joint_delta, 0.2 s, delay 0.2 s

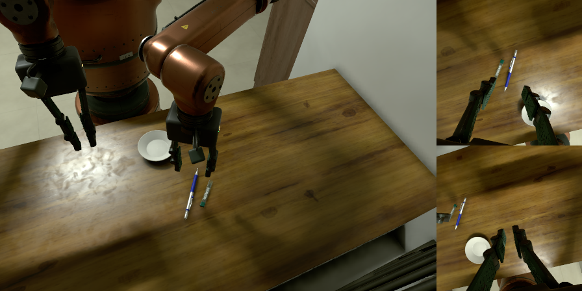R joints 113 62 -70 123 98 -91 87, 602 -94 948, 26 0 -97, 0 -100 0, 18. L joints 117 52 -88 90 110 -85 29, 707 116 882, 1 0 -100, -54 -84 0, 60. Torso joints 195. Camera 1020 -5 1447, -50 29 -82, 39 92 9

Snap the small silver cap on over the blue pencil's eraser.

done
